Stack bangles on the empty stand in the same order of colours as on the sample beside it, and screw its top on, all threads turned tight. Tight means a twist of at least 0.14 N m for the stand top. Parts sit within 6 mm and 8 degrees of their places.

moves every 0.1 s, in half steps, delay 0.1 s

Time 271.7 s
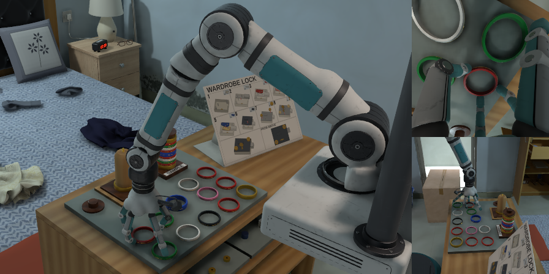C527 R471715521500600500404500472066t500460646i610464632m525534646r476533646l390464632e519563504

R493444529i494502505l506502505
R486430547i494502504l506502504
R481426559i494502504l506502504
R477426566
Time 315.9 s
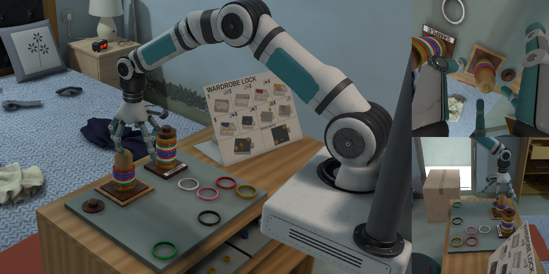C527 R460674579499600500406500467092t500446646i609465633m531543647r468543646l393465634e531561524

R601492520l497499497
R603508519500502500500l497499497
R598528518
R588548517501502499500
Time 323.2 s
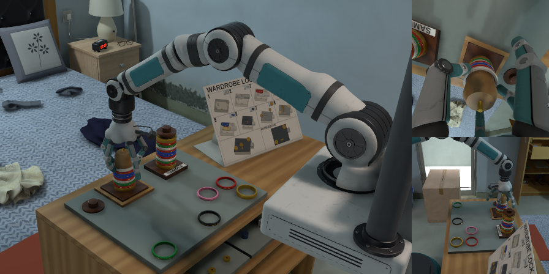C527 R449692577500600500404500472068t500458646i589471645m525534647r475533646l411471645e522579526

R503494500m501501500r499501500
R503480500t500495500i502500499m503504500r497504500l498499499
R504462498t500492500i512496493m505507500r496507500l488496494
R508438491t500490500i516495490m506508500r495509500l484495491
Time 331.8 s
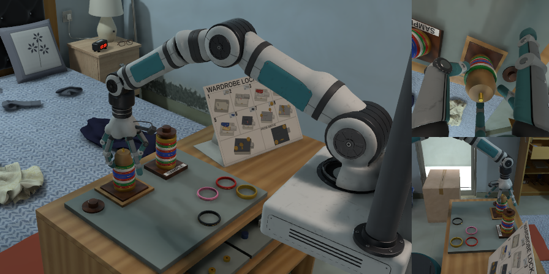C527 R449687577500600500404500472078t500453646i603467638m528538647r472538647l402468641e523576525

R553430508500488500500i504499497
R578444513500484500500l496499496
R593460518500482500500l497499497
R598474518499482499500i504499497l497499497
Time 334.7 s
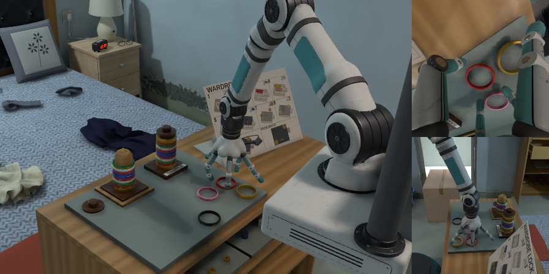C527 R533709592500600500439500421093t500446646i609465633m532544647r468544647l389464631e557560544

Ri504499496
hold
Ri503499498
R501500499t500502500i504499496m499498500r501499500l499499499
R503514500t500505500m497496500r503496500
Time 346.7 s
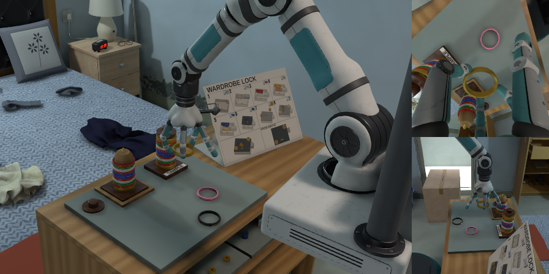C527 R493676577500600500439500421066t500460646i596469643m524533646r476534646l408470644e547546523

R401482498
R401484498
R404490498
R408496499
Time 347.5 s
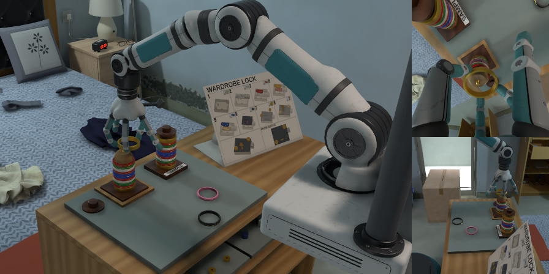C527 R452673577500600500439500421066t500460646i597469642m525533646r476534646l410471645e527566523

R494506500
hold
hold
hold
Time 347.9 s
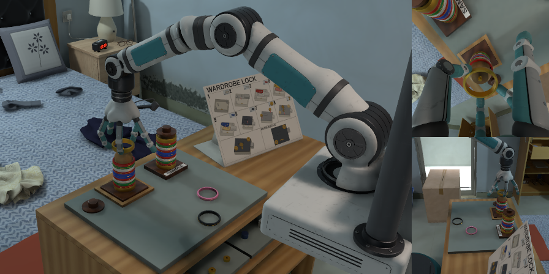C527 R450675577500600500439500421066t500460646i597469642m525533646r476534646l410471645e526569523

hold
hold
R504496501
Rm497491498r503494499
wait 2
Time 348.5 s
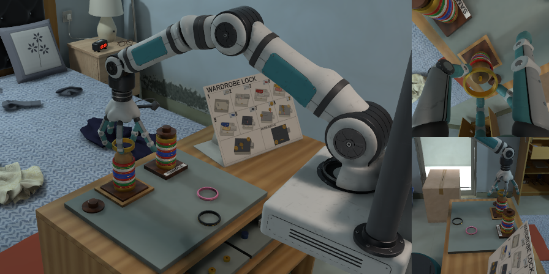C527 R450675577500600500439500421066t500460646i597469642m525533647r476534646l410471645e526569523

R503510500
R503522500
R503530500
R501532501
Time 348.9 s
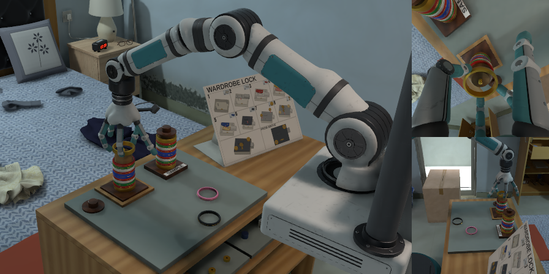C527 R450678577500600500439500421066t500460646i598469642m525533647r476533647l410471645e525570524

R503530500
R503524500
R503512500
R503502500
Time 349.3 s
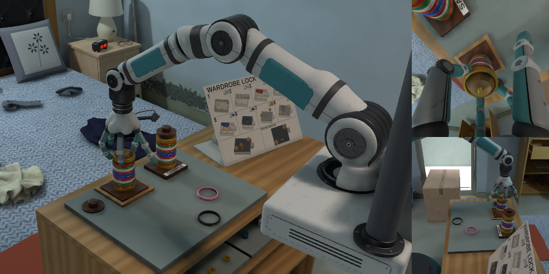C527 R450685577500600500439500421066t500460646i598469642m525533647r476533647l410471645e524574525

hold
hold
Rm496492498r502495499
Rt500501501i500500499m500499501r498501501l501500501
Rt500482505i497501501m509513504r488515504l502501501
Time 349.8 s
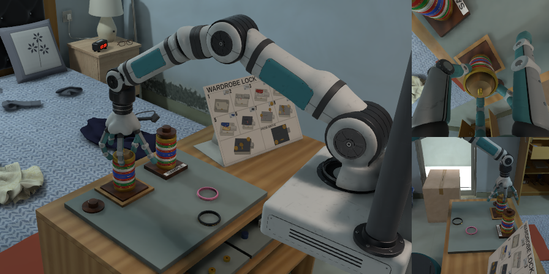C527 R450685577500600500439500421066t500460646i597469642m525533647r476534647l410471645e524574525

Rt500466504i491503504m521530503r480526503l503501502
Rt500456499i495501502m524535499r475535498l503501501
Rt500468496m517524497r482526496
Rt500483496m510514496r490515496
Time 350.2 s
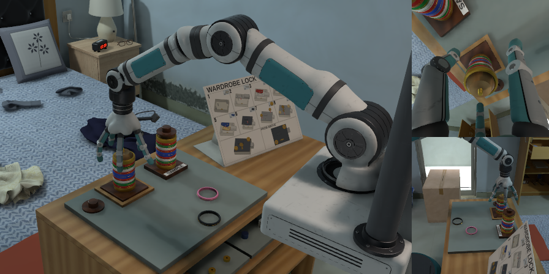C527 R450685577500600500439500421141t500421650i586472648m546563650r453563650l413472646e524574525

Ri504499497
Rt500497499i505499497
R503496500t500504499i499500498m500500499r501499500l502501500
R503480500t500508500i496501498m497497500r503496500l505502501
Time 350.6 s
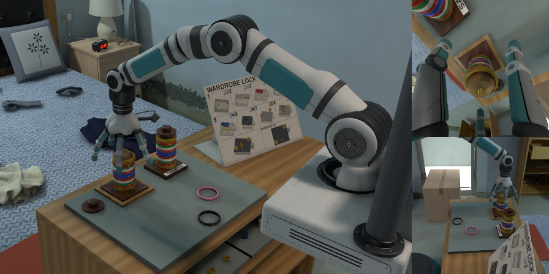C527 R450685577500600500439500421158t500410647i585473649m553572647r447572647l414472646e524574525

R503460500t500511500i492502498m495494500r505493500l508502500
R501436499500504500500t500510500i493503498m494492500r506492500l510503500
R500414497500508500500t500508499i493503498m494492499r506492499l510503499
R497402494500510500500t500505499i492503499m494492499r506492499l510503499
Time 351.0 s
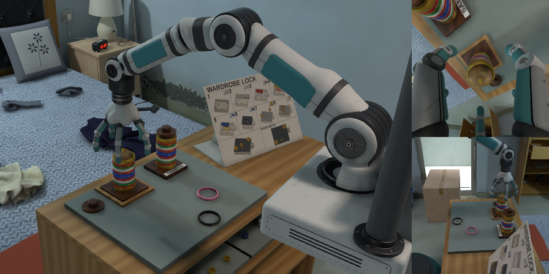C527 R449674577500600500437500422140t500423647i575476647m546564647r454564647l425475647e525570524

R495400490499510499500t500504500i491503500m494492500r506492500l510503500
R490400485499512499500t500505500i490503500m494492500r506492500l510503500
R482402478500512500500t500506500i489503500m494491500r507491500l510503500
R475410466500510500500t500507500i489503500m493491500r507491500l511504500
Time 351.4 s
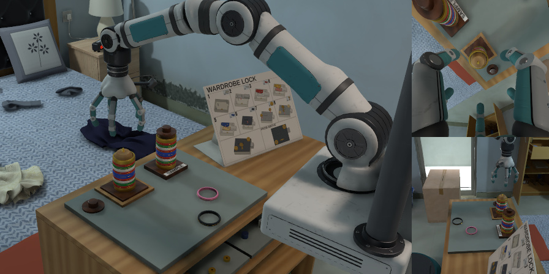C527 R447652574500600500431500428120t500430647i564479647m539554647r461554647l437479647e529561520

R466426455500510500500t500508500i489503500m493490500r507490500l511504500
R457468446500512500500t500508500i489504500m493490500r507490500l511504500
R451516441500512500500t500508500i489504500m493490500r507490500l511504500
R459560451499512499500t500508500i489504500m493491500r507491500l511504500
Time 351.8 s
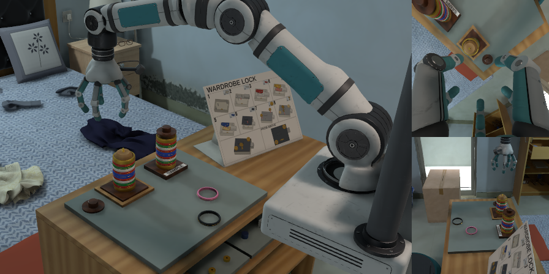C527 R438641563500600501425500434094t500439646i551483647m531543647r469542647l450484647e527559515

R472582466499510501500t500509500i489504500m493491500r507491500l511504500
R484594477499510501500t500510500i489503500m496495500r503496500l510503500
R489594482499512501500t500510500i495501500m497495500r503496500l505501500
R492598488500512500500t500511500i496501500m498496500r502497500l504501500
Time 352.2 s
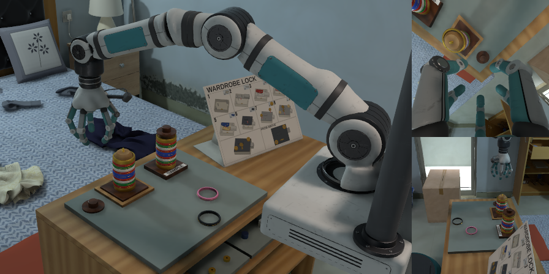C527 R432660556501600500420500441072t500451647i539487647m524534647r476534647l462488647e520567513

R495598490501512501500i499500500m500499500r500499500l501500500
R498598493501510501500t500503499i493503498m496495498r504495498l507502498
R500598497499510501500t500501500i499501500m499499500r501499500l501500500
R501596499499512501500t500503500
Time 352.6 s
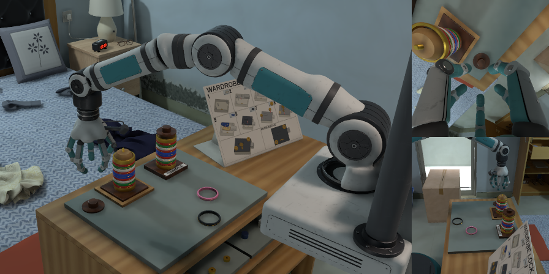C527 R430682554501600500415501448060t500459646i534489646m522530646r478530646l466489646e515578513

R501590499501512501500t500503500i498501500m498498500r501498500l502501500
R501576499501508501500t500500501i501499500m500501500r499500500l499500500
R503562500t500501500i499500500m500499500r500499500l500501500
R503542500500502500500t500501500i502499500m501501500r499501500l498499500
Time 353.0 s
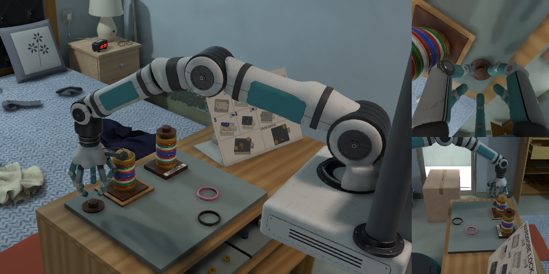C527 R430702553500600500411500454058t500461647i534489646m521529646r478529646l466489646e512591515

R503524500500502500500
R503508500
hold
hold
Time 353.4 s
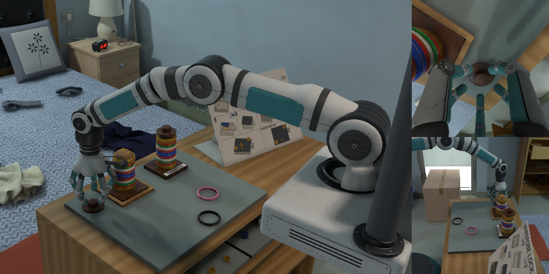C527 R430707553501600500411500455059t500462646i536488646m522530646r478530646l465488646e511596515

hold
R503514500t500503500i497501500m498498500r502498500l502501500
R501528499t500507500i494502500m496495500r504495500l506502500
R503528497t500509500i491503500m494492500r506493500l509503500
R501516499t500511500i490503500m494491500r506491500l510503500
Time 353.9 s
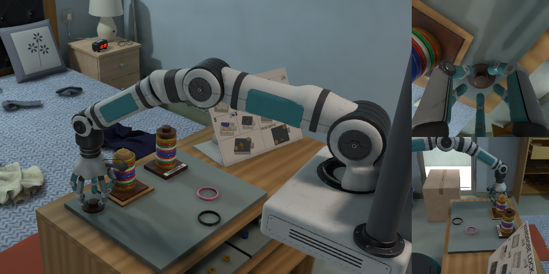C527 R430710553501600500411501455054t500465646i534489646m520528646r479528646l467489646e511599515

R503508500t500511500i489503500m493490500r507491500l511504500
Rt500511500i489504500m493490500r507491500l511504500
R503496500t500501499i498501499m499498499r501498499l502501499
R503492500t500504498i495502497m496495496r503495497l505502497
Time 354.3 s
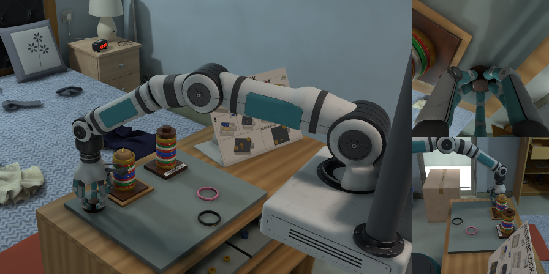C527 R429713553500600500411500455029t500478647i522493647m513518647r486519647l478493647e511601515

R503478500t500508495i490503494m492490492r507490493l511503493
R504458501500494500500t500511495i488504494m491488493r508488493l514504493
R506432503500482500500l513504493
R507412504500472500500r508490494l512504494
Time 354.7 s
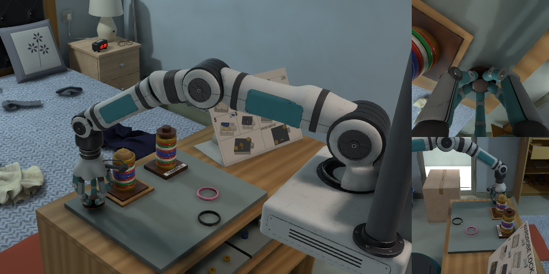C527 R430708553500600500412500453027t500479646i520493645m513517646r487518646l479493645e511597515

R513404512500466500500
R521406519500464500500
R528410532499462501500
R538416541500462500500t500508496i492503496m493491494r506491495l510503495
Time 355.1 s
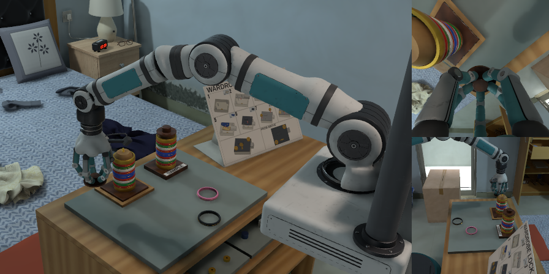C527 R432689556500600500426500433027t500479646i520493645m513517646r487518646l479493645e515582515

R547428549499464499500t500507497i493502497m493493495r505492496l508502496
R549440553499466499500t500508496i492503496m492491494r506491495l510503495
R547456555500470500500t500507497i493502497m493493496r505492496l509502496
R546470551500474500500
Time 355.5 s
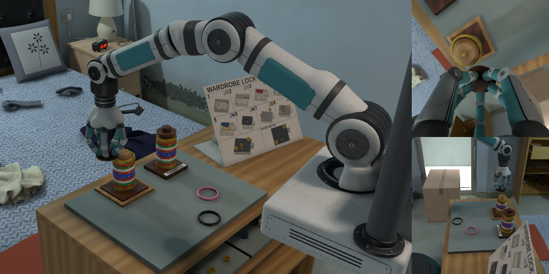C527 R441673566500600500447500415027t500479646i520493645m513517646r487518646l479493645e522570519

R540488542500480500500t500508496i492502496m493492495r506492495
R532504533500486500500
R519510521l509503495
R510512510501498499500
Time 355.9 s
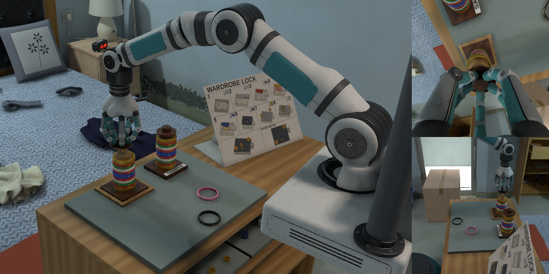C527 R449670576500600500462499408027t500479646i520493645m512517646r487518646l479493646e526567522

hold
hold
hold
hold
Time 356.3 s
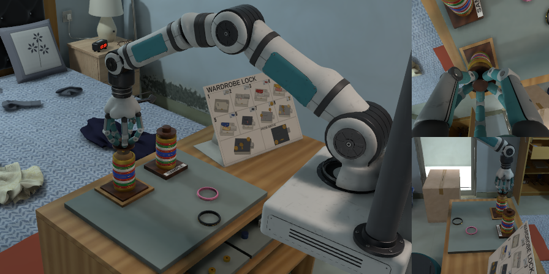C527 R450672577500600500462500407027t500479646i520493645m512517646r487518646l479493645e526568523

R503504500
R501510499
R501512499
R503510500
R501508501
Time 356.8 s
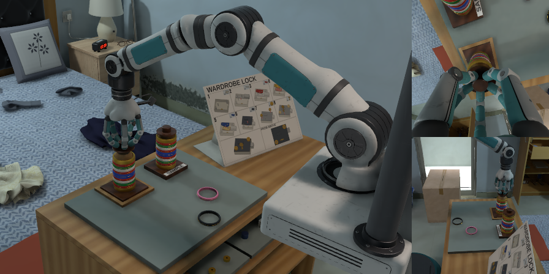C527 R450674577501600500462500407027t500479646i520493645m512517646r487518646l479493645e526569523

R503506500
R503506500
R503504500
R503502500
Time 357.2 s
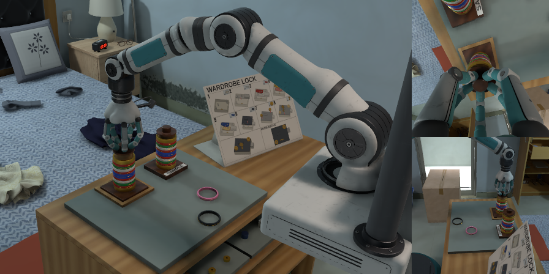C527 R450676577500600500462500407027t500479646i520493645m512517646r487518646l479493645e525570524

hold
hold
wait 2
R501500501499508501500
R501500501500544500500
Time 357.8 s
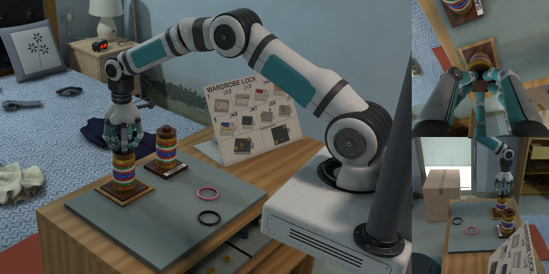C527 R450676577500600500462500408027t500479646i520493645m513517646r487518646l479493645e525570524

R503500500500582500500m493491494r506491495
R503500500500600500500t500509495i491502495m491489493r507489494l511502495
R503500500500604500500t500510495i490503495
R501500501500604500500
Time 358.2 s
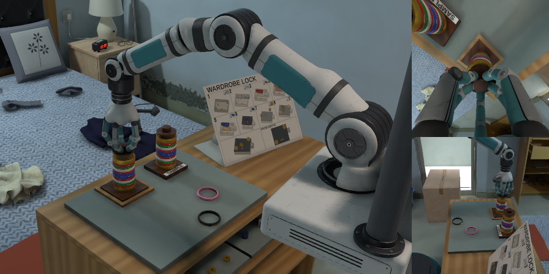C527 R450676577500600500415500447027t500479646i520493645m513517646r488518645l479494645e525570524

R503500503500604500500
R504500501501604501500
R504500501501602501500
R503500503500602500500
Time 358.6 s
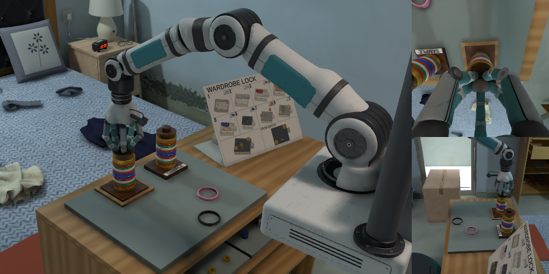C527 R449676577500600501403500523027t500479646i520493645m513517646r488518645l480494645e525570524

R503500503500604500500
R504500501500604500500
R504500501499604501500
R504500501500604500500
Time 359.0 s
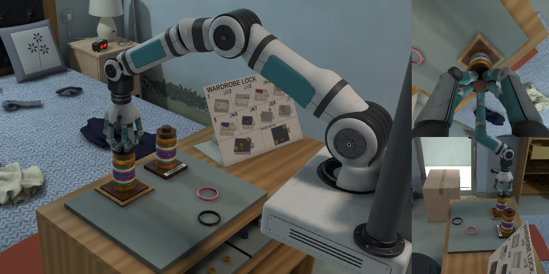C527 R449677577500600500448500585027t500479646i520493645m513517646r488518645l480493645e525570524

R504500501500602500500
R504500501501602501500m490490493r506488494
R504500501501604501500
R504500501500604500500
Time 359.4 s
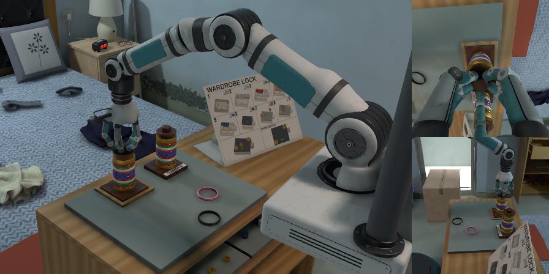C527 R449677577500600500524500597027t500479646i520493645m513517646r488517645l480493645e525570524

R504500501500604500500
R504500501500604500500
R504500501500602500500
R504500501500602500500
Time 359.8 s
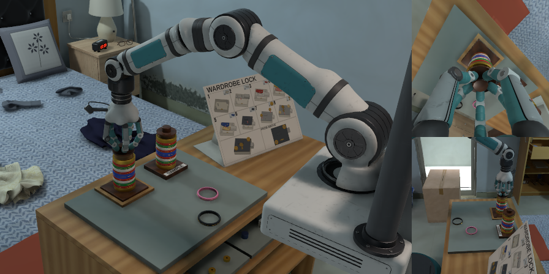C527 R449677577500600500586500551026t500479646i520493645m513517646r487517646l479493645e525570524

R503500500500604500500
R503500500500604500500
R503500500500596500500
R503500500500560500500
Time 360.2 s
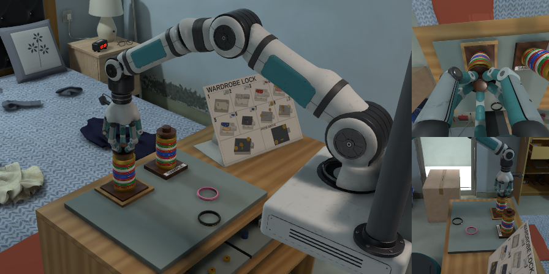C527 R449677577500600500597500475027t500479646i520493645m512517646r487517646l479493645e525570524

hold
hold
hold
R503494500t500506497i495502498m495495497r504494497l506501498
R503490500t500499500i499500500m500499500r500499500l501500500
